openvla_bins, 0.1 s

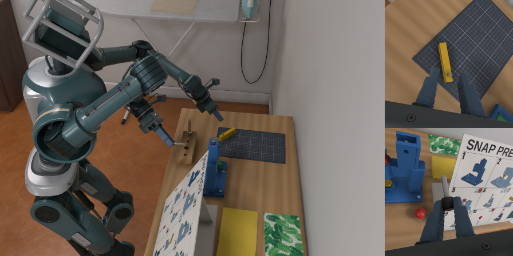R -76 50 1453, 65 76 3, -10 13 -99, 15. L 111 -49 1788, 53 60 60, 35 48 -80, 29. Base. Camera 1173, 1 -79 -61

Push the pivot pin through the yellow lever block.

128 128 128 128 128 128 0 132 136 129 129 109 124 67 128 128 128
